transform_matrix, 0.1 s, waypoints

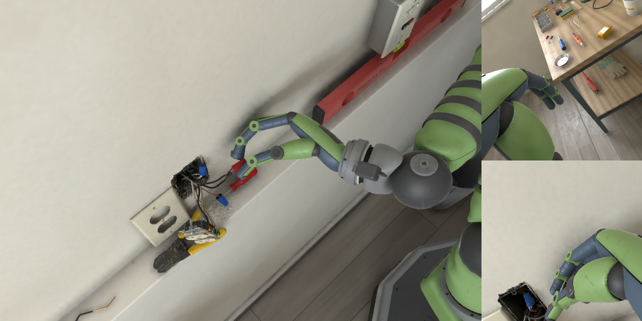R 364 -607 116, 79 -47 -39, -42 -88 21, 15, tips 15 26 146, 23 56 144, 6 57 144. L 518 -53 126, 0 0 -100, -100 0 0, 118, tips 15 27 141, 23 -110 144, 6 -110 144. Camera 528 -375 688, -25 -37 -89, -75 66 -6
right matrix: 0.442 -0.424 0.790 0.364 -0.003 -0.882 -0.472 -0.607 0.897 0.206 -0.391 0.116; gripper: 0.015; thumb: 0.015 0.026 0.146; index: 0.023 0.056 0.144; middle: 0.006 0.057 0.144
left matrix: 0.000 -1.000 -0.002 0.518 -1.000 0.000 0.002 -0.053 -0.002 0.002 -1.000 0.126; gripper: 0.118; thumb: 0.015 0.027 0.141; index: 0.023 -0.110 0.144; middle: 0.006 -0.110 0.144

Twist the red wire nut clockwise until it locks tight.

right matrix: 0.464 -0.259 0.847 0.363 0.396 -0.795 -0.459 -0.605 0.793 0.549 -0.266 0.113; gripper: 0.016; thumb: 0.015 0.025 0.146; index: 0.023 0.057 0.143; middle: 0.006 0.057 0.143
left matrix: 0.000 -1.000 -0.001 0.518 -1.000 0.000 0.001 -0.054 -0.001 0.001 -1.000 0.126
